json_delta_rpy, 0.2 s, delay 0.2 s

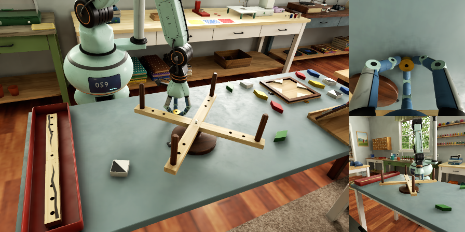R 344 244 797, 0 0 -100, -23 97 0, 29, tips 0 -23 146, 19 11 146, -20 11 146. Base. Camera 1099 -121 1371, -74 35 -58, 39 92 6

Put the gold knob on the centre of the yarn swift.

{"arm": {"position": {"x": 0.0, "y": 0.0, "z": 3.4}, "grip": 0.10}}
